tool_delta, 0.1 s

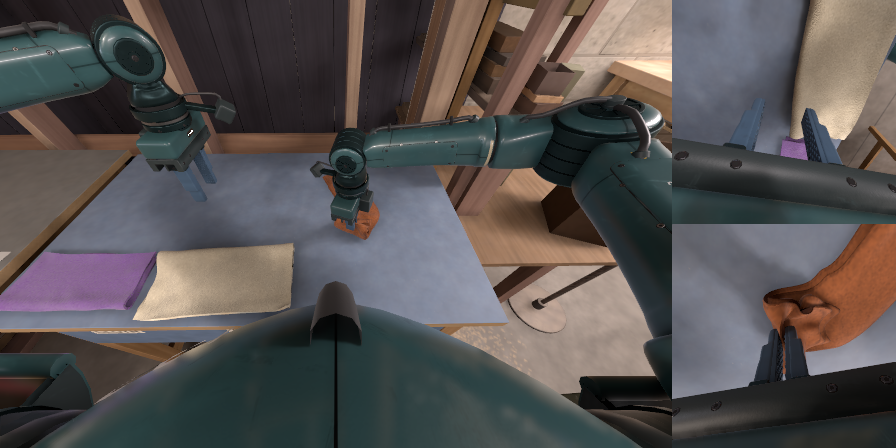R 38 421 355, 7 99 8, 38 -10 92, 5. L -252 282 331, -1 100 -1, 0 -1 -100, 42. Base. Head 0 50. Camera 1243, 0 77 64, 100 0 0

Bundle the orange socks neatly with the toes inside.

R502521480504501482495 L500500500500500500500 B500500500
